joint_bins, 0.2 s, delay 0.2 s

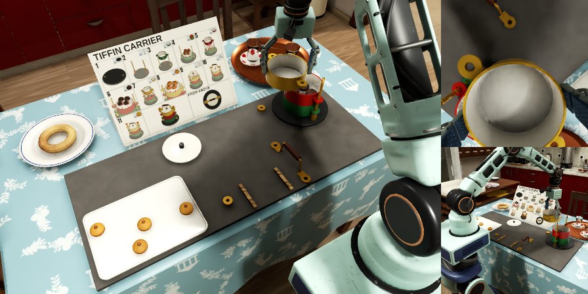R joints 11 46 -12 75 10 59 6, 600 -187 205, 0 0 -100, 50 87 0, 119. Torso joints 392. Base. Camera -45 368 829, 58 -29 -76, -47 -88 -2

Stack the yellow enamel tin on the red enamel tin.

137 134 128 116 128 134 120 198 128 128 128 128
